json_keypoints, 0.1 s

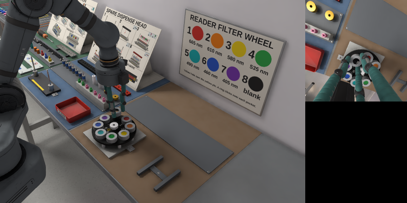R 476 -102 77, 4 -3 -100, 72 -69 5, 36. Base. Camera -197 -570 705, 73 35 -59, 44 -90 3
{"arm": {"points": [470.4, -97.8, 197.2, 455.3, -82.4, 75.8, 495.9, -121.4, 78.9]}, "base": [0.0, 0.0, 0.000]}

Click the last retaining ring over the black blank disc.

{"arm": {"points": [470.4, -97.7, 193.1, 458.2, -85.0, 72.0, 493.1, -118.6, 74.6]}}
